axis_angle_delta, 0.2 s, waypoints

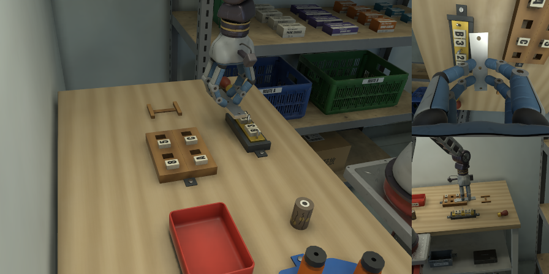R 611 -328 896, 0 -1 -100, 99 10 0, 14, tips 18 -14 144, 18 16 145, -18 16 145, -18 -17 145. Base. Camera 913 366 1299, -29 -77 -57, -95 31 6

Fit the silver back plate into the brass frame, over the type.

position: -1.7 1.6 -0.8; rotation: 0.04 -0.04 -1.00 5.7; gripper: 0.0; thumb: 0.0 2.2 -1.2; index: 0.0 -3.5 -2.2; middle: 0.0 -3.7 -2.3; ring: 0.0 3.8 -2.3
base: 0.0 0.0 0.0
